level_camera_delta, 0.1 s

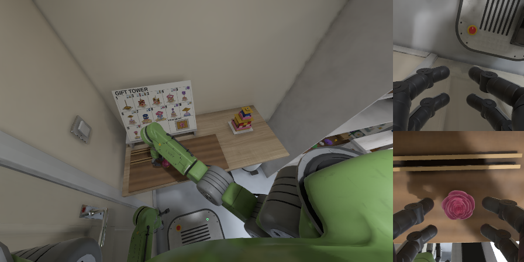R -175 685 309, 0 100 0, 97 0 24, 54, tips 19 -35 147, 18 35 146, -18 35 147, -18 -35 147. L -224 931 40, 0 100 0, 43 0 -90, 21, tips 18 18 146, 18 -18 147, -18 -18 147, -18 18 147. Base. Head -14 53. Camera 1621, 0 80 60, 100 0 0

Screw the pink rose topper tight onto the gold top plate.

R500519500500500500501t500500500i500500500m500501500r500500500 L500500500500500500501t500500500i500500500m500500500r500500500 B500500500
